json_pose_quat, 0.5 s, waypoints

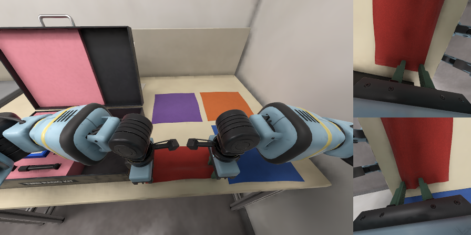R 376 -124 15, 1 1 -100, 100 5 1, 34. L 366 89 15, 1 -1 -100, -100 -7 -1, 34. Base. Head 0 45. Camera 218 0 422, 71 0 -71, 0 -100 0
{"right": {"position": [0.376, -0.124, 0.015], "rotation": [0.001, -0.688, -0.726, -0.006], "gripper": 0.034}, "left": {"position": [0.366, 0.089, 0.015], "rotation": [0.002, -0.730, 0.684, -0.008], "gripper": 0.034}, "base": [0.000, 0.000, 0.000], "head": [0.000, 0.787]}

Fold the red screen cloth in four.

{"right": {"position": [0.364, -0.125, 0.013], "gripper": 0.051}, "left": {"position": [0.354, 0.088, 0.014], "rotation": [0.002, -0.729, 0.684, -0.007], "gripper": 0.051}}
